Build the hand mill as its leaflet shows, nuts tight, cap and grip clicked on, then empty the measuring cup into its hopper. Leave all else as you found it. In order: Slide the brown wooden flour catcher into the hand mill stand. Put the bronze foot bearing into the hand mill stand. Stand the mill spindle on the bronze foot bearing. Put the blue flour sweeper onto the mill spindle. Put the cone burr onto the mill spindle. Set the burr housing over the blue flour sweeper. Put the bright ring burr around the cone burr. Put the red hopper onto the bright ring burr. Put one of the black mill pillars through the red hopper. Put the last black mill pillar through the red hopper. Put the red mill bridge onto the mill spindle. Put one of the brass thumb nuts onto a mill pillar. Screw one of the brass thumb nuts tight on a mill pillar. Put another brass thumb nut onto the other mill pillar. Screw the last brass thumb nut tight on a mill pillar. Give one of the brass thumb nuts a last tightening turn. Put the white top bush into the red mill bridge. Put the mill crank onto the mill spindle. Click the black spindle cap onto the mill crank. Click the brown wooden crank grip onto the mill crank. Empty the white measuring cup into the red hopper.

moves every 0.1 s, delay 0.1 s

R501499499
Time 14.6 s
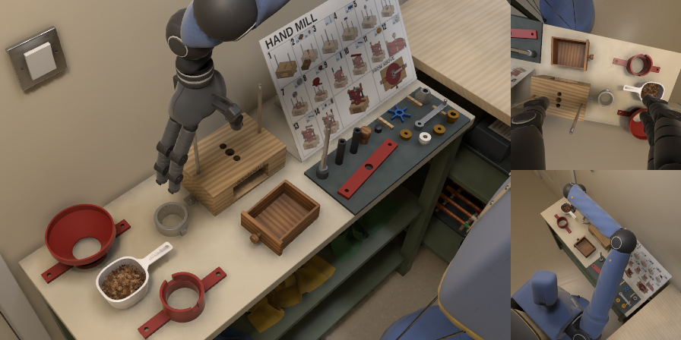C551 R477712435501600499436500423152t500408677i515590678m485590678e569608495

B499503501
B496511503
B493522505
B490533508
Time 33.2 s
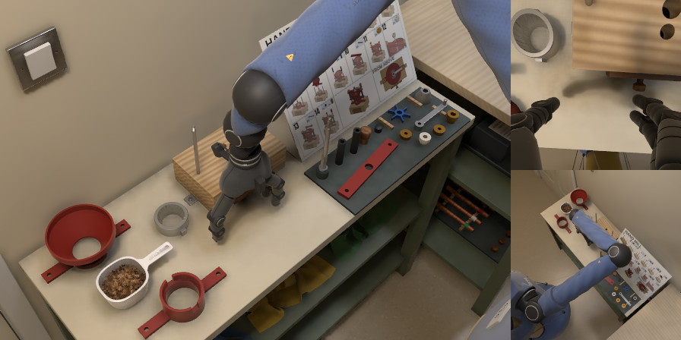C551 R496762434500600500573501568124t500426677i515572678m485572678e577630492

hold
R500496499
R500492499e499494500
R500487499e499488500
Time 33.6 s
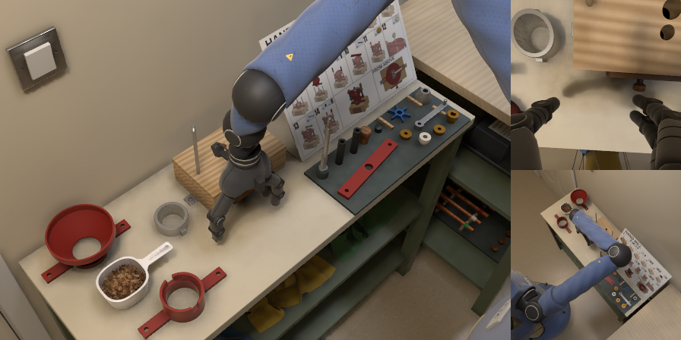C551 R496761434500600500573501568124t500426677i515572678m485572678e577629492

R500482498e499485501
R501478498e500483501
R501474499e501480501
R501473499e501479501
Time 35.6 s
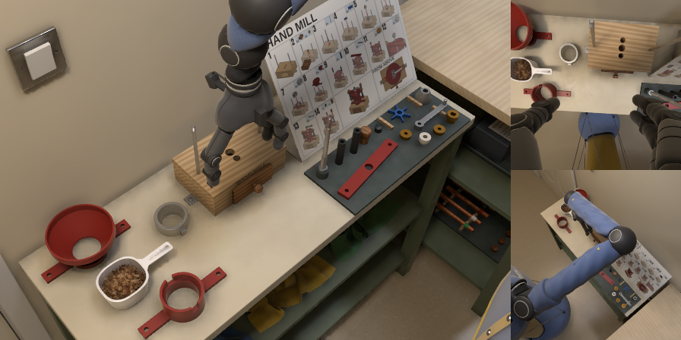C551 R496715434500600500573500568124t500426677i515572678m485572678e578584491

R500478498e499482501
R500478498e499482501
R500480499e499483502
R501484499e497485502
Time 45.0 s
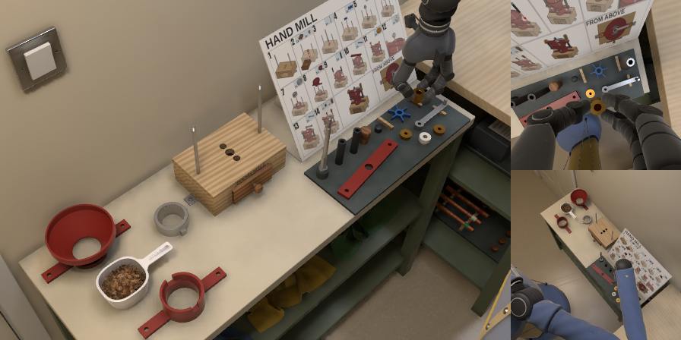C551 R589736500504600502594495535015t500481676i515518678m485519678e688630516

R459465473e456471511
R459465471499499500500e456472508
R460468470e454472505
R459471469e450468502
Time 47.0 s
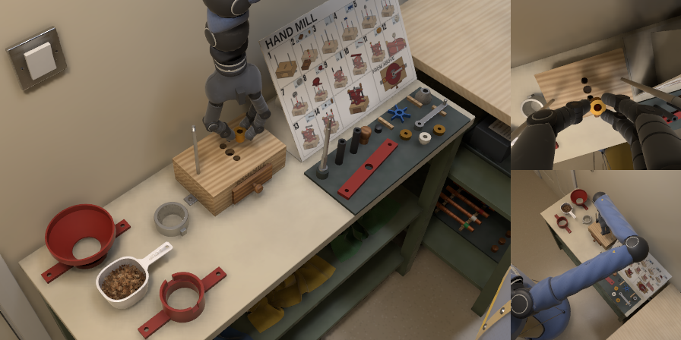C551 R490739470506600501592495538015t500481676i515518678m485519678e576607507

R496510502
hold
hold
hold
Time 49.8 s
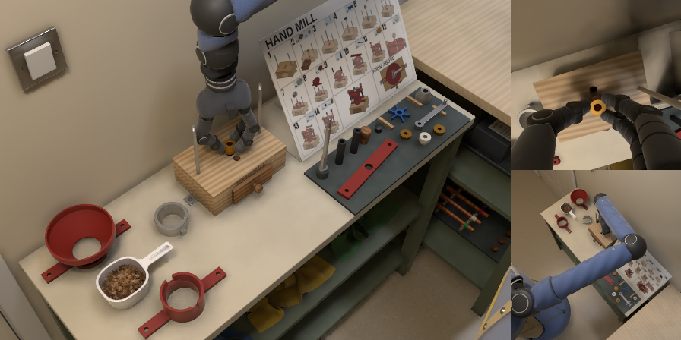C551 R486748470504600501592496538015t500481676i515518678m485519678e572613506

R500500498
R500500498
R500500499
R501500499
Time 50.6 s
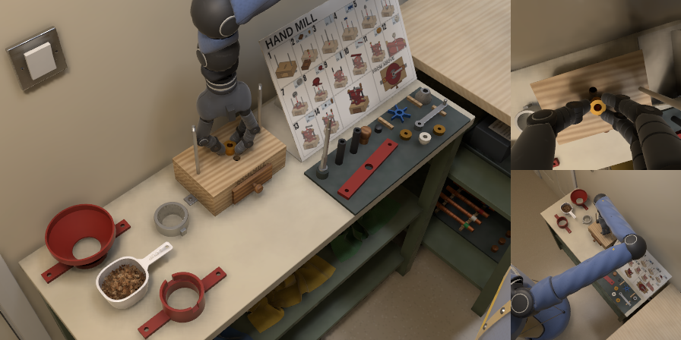C551 R486749470504600501592496538015t500481676i515518678m485519678e572614506

R500503499
R500503499
R501502498
R501498499
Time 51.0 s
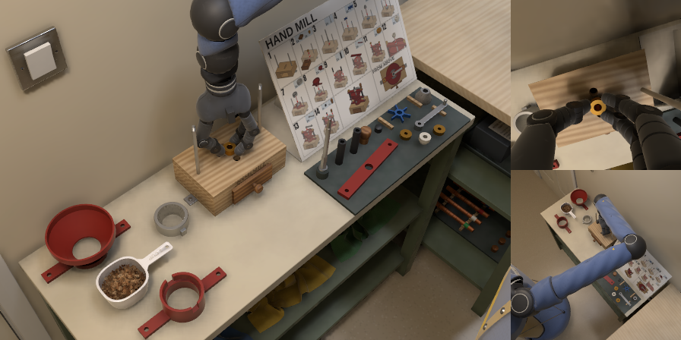C551 R486750470504600501592496538015t500481676i515518678m485519678e572615506

hold
hold
R500499498
hold
hold
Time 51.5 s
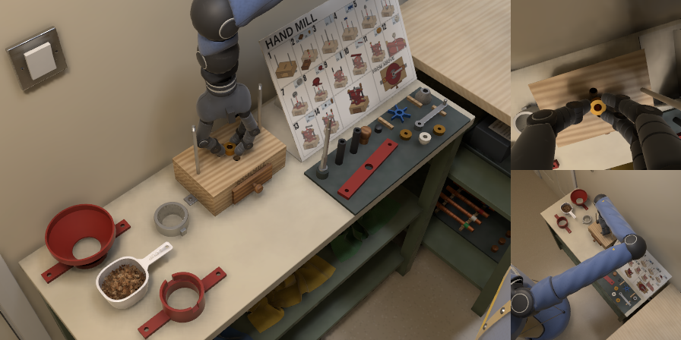C551 R486750470504600501592496538015t500481676i515518678m485519678e572615507

Rt500510497i500491497m500490497
R500500498t500502499i500498499m500498499
Rt500499500i500501500m500501500
R501499498t500498500i500502500m500502500
R501497499t500496500i500503500m500503500
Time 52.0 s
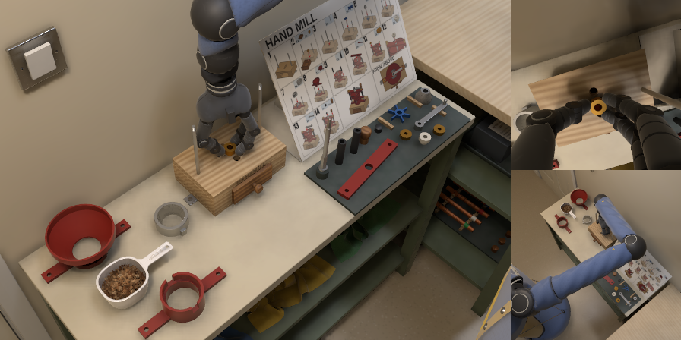C551 R486750470504600501592496538018t500480676i515521678m485521678e572615506

R500495499t500494500i500505500m500505500
R500493499t500493500i500505500m500505500
R500491498t500496501
R501488499
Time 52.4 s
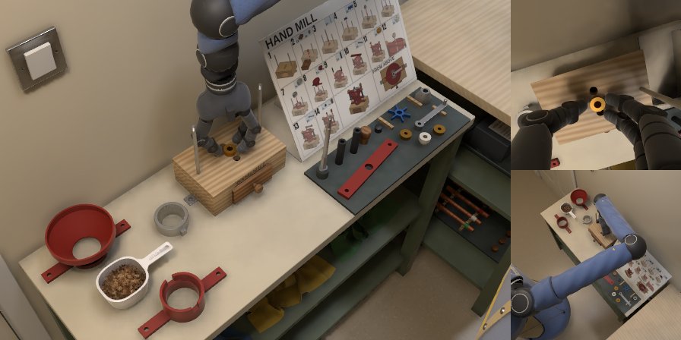C551 R486749470504600501592496538030t500473676i515525678m485526678e572614507

R501486499t500499500
R500490499
hold
R500499498
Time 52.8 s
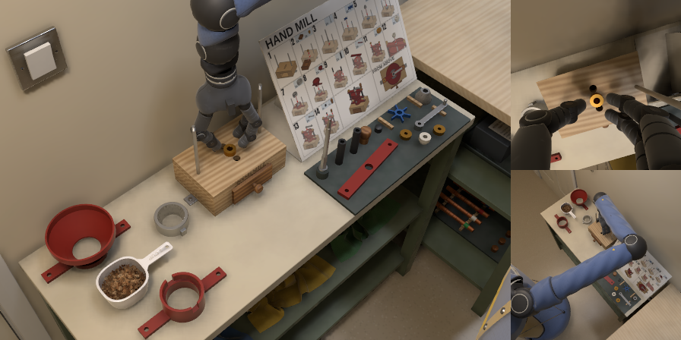C551 R486745470504600501592496538032t500472677i515526678m485527679e573612507

hold
R502498498t500503500i500497500m500497500
R510494496t500504499i500497499m500496499
R521490493t500503500i500498500m500497500
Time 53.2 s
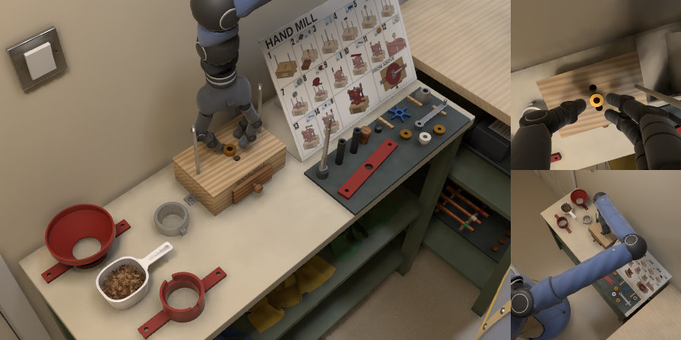C551 R487745470504600501592496538030t500473676i515525678m485525678e573612507

R533486487t500504499i500496499m500496499
R542484482500501500500t500499500i500501500m500499500e527491511
R547483478t500499500i500501500m500501500e528490510
R548484476500502500500t500499501i500501501e529492510
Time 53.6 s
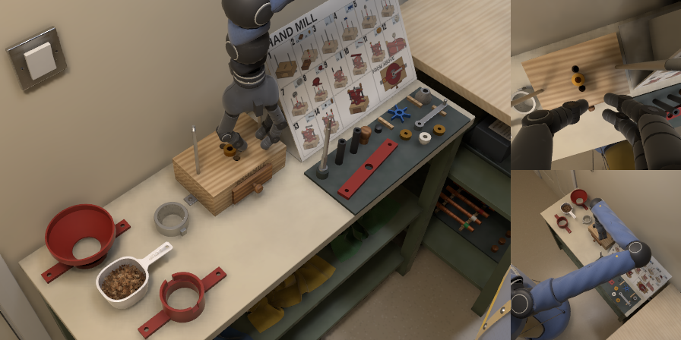C551 R502739464503600502593496537025t500475676i515523678m485522678e583608511

R549484475
R550484474500501499500
R550484476500502499500e526495507
R551484480500502499500e529494507
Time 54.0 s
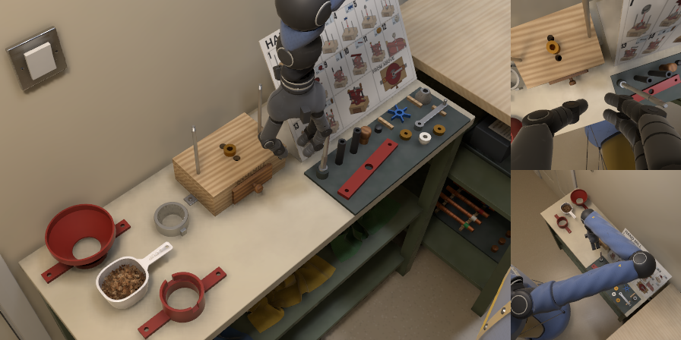C551 R523732453502600502594497535026t500475677i515524678m485524678e595605515

R549484492500502499500e538494509
R543483507500503500500e548496510
R522488525
R501493536500502499500
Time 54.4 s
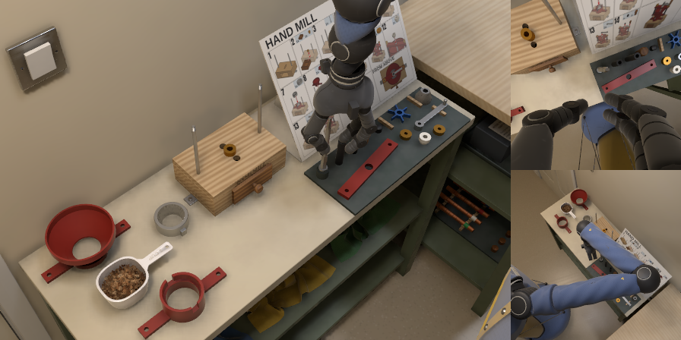C551 R542726453501600503595498531026t500475677i515524678m485524678e612601518

R491497532
R491498521
R495498509
hold
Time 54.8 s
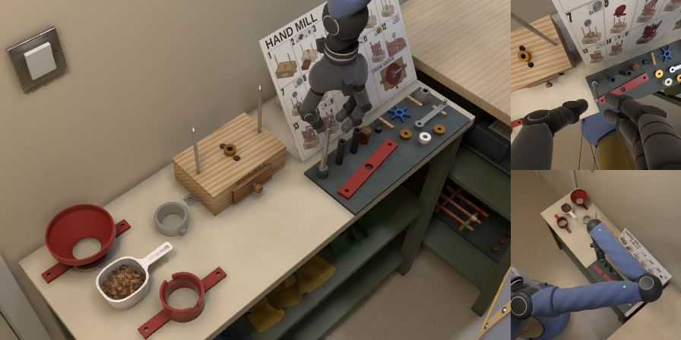C551 R539725465502600502595497530026t500475677i515524678m485524678e621603520

R501498499
hold
hold
hold
hold
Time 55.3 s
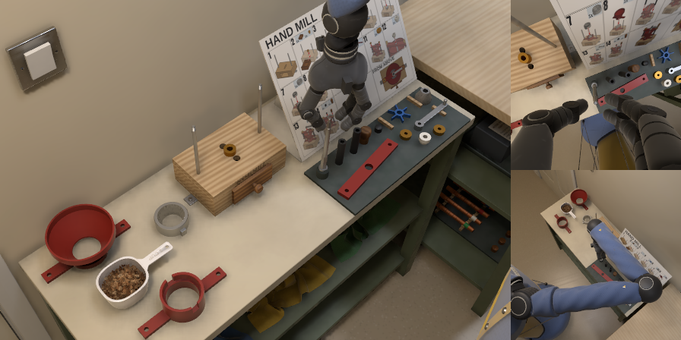C551 R539725466502600503595497530026t500475677i515524678m485524678e621603520

hold
R500498498
hold
hold
R500499498
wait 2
R500503499500505500500
R500507499500510500500
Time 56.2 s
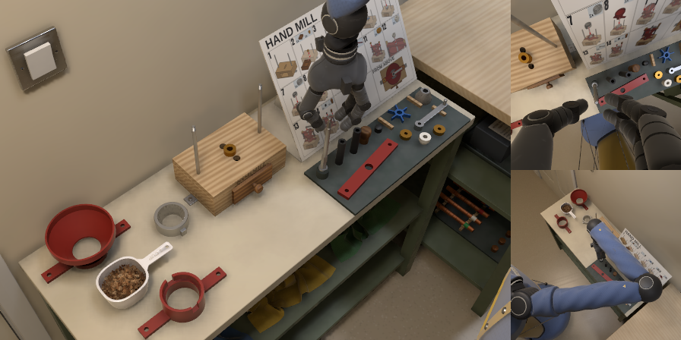C551 R539725465502600503595497530026t500475677i515524678m485524678e620603520

R500512499499510500500e499507501
R500515499499507500500e500508502
R500516498
R500515498
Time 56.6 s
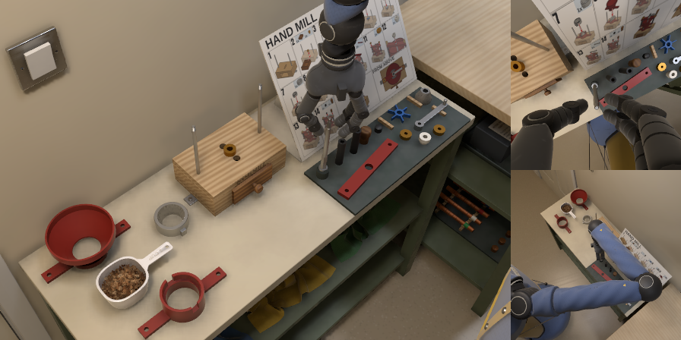C551 R539730466503600501598497518026t500475677i515524678m485524678e619605520

R500508499
hold
hold
R500499498
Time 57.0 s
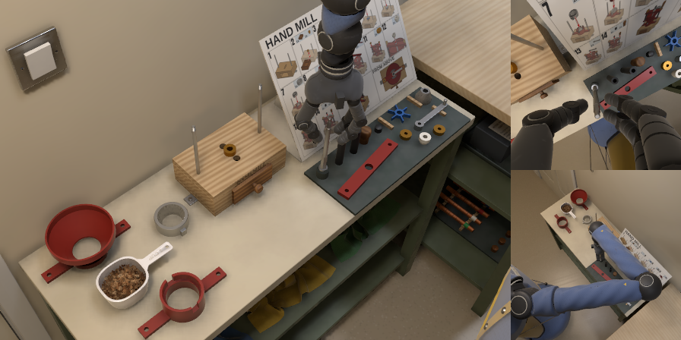C551 R539735466503600501598497517026t500475677i515524678m485524678e618608521

Rt500504500i500495500m500496500
Rt500505500i500494500m500495500
Rt500505500i500494500m500495500
Rt500505500i500494500m500495500
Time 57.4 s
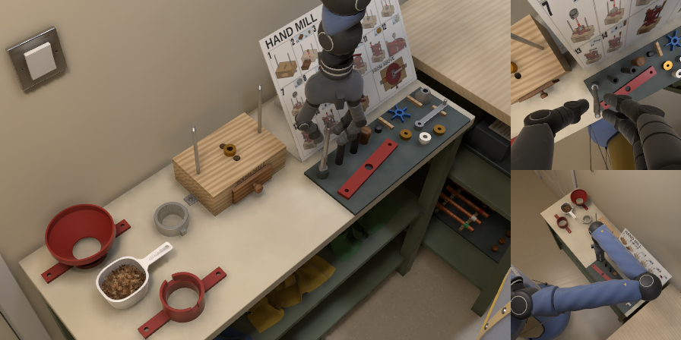C551 R539735466503600501598497517020t500478677i515520679m485521678e618608521

Rt500505500i500494500m500495500
Rt500505500i500494500m500495500
Rt500505500i500494500m500495500
Rt500505500i500494500m500495500
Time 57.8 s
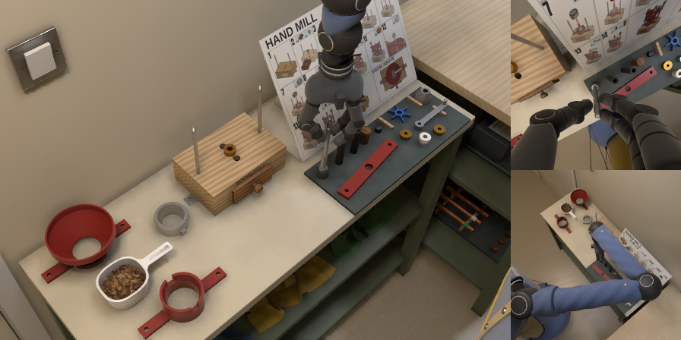C551 R539735466503600501598497517008t500484677i515513679m485515678e618608521

Rt500501500i500499499m500495500
Ri500499499m500495500
Rt500504498i500495498m500498499
Rt500510496i500490497m500496498
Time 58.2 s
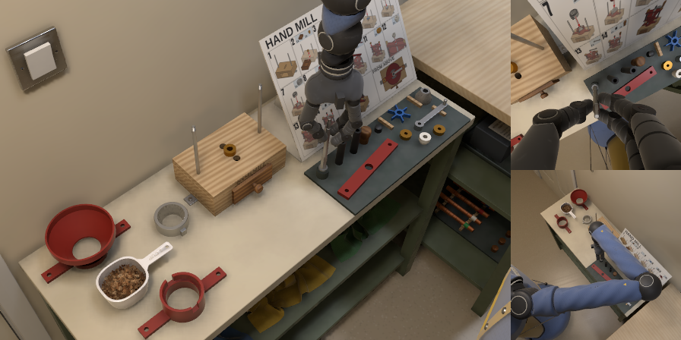C551 R539735466503600501598497517003t500486677i515512679m485510678e618608521

Rt500515494i500486495m500493496
Rt500515493i500486494m500492496
Rt500513494i500485494
Ri500484493
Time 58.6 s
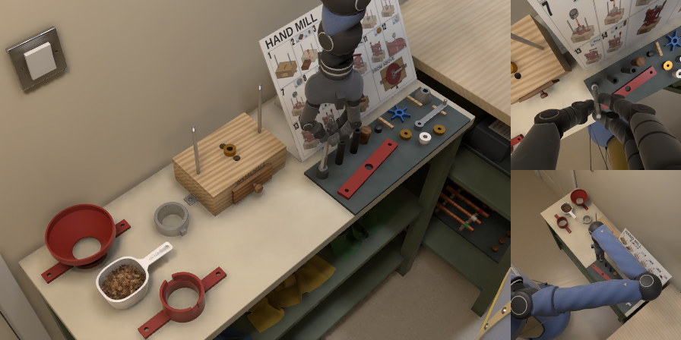C551 R539735466503600501598497517000t500489676i515512679m485504675e618608521

hold
hold
R500487498
R498476499
R486469499501503500500
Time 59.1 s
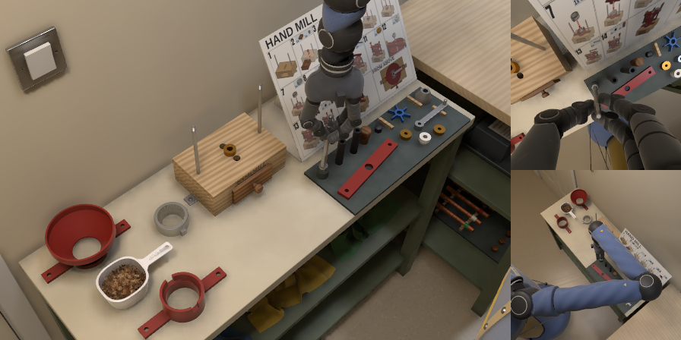C551 R538732466503600501598497517000t500490676i515511679m485503675e618607521

R472468500501506500500e484482493
R459469499500509500500e473472487
R453472500500511500500e467467483
R450472501500512500500e466474483
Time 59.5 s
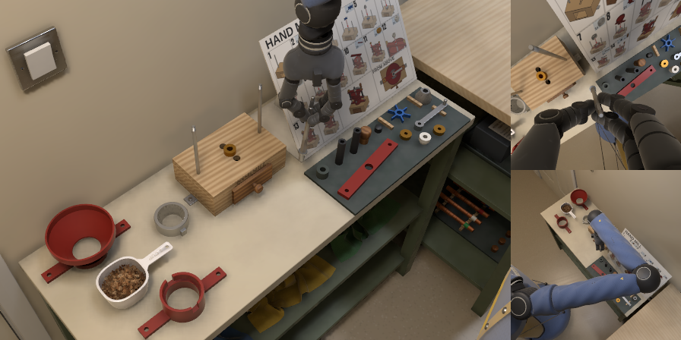C551 R525719466503600502600497507000t500490676i515511679m485503675e612598517

R450473502500513500500e467484485
R450478501500514501500e466492486
R449483501501514501500e462496485
R450491501501512501500e462500485
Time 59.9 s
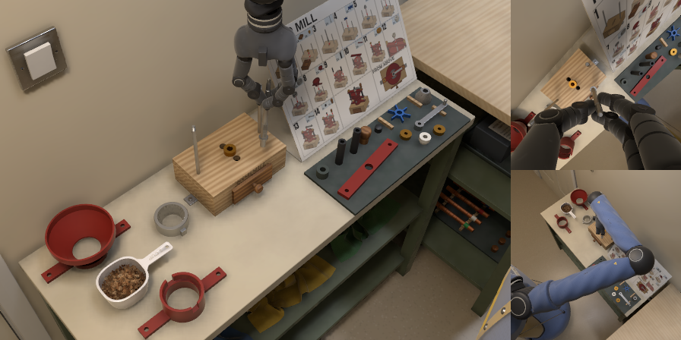C551 R503709467503600501599497487000t500490676i515511679m485503675e596589510

R456499500500510501500
R470505500500506501500
R486509499
R497506499501500501500
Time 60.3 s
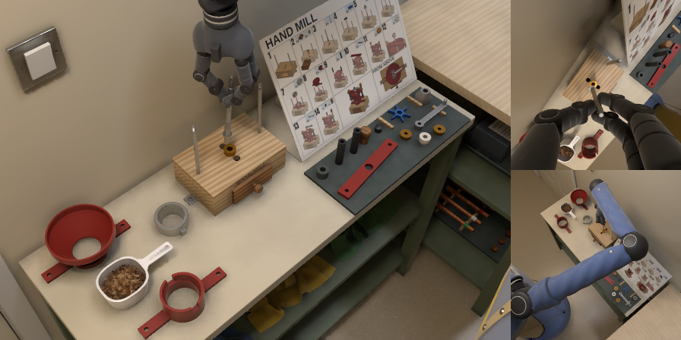C551 R487710468504600500597496475000t500490676i515511679m485503675e582590504

R500501499
hold
hold
hold
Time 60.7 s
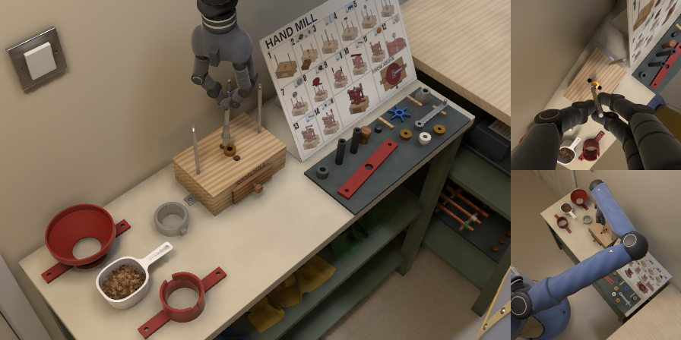C551 R486712468503600501597497475000t500490676i515511679m485503675e580591504

hold
hold
hold
hold
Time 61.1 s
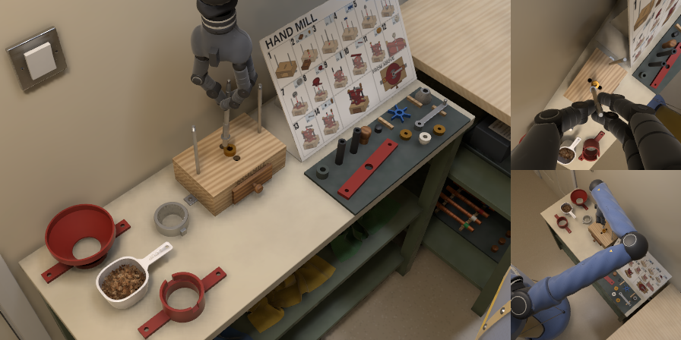C551 R486712468503600501597497475000t500490676i515511679m485503675e580591504

R501498499
hold
hold
hold
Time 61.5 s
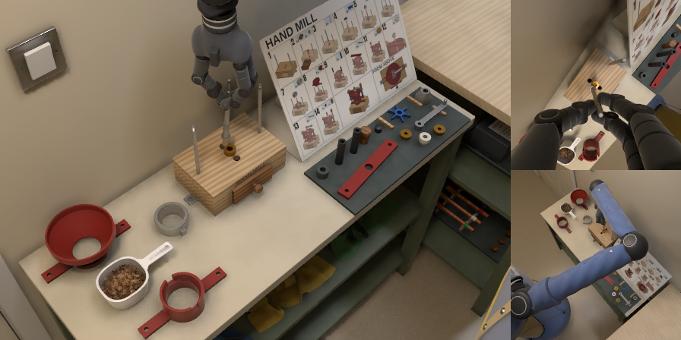C551 R486712468503600501597497475000t500490676i515511679m485503675e581591504

R500498499500504499500t500511495i500483493
R499499499500509498500e492500496
R498500499501513496500e487491490
R498499499501516496500e485490488
